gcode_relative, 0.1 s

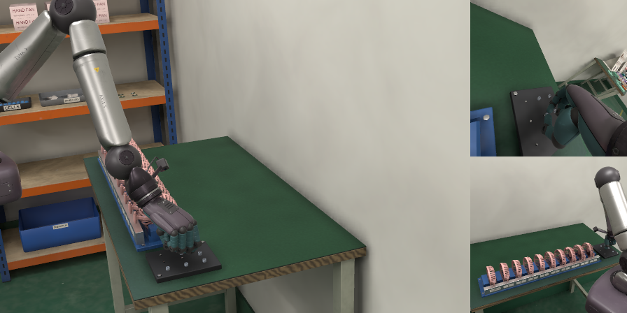R 350 -408 802, 0 0 -100, 41 -91 0, 0, tips 17 36 106, 19 53 108, 6 44 68, -9 41 61, -21 39 55. Base. Camera -249 -1376 1408, 58 74 -32, 77 -63 -5

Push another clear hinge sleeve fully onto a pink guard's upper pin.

G91 G1 X-4.2 Y8.8 Z9.6
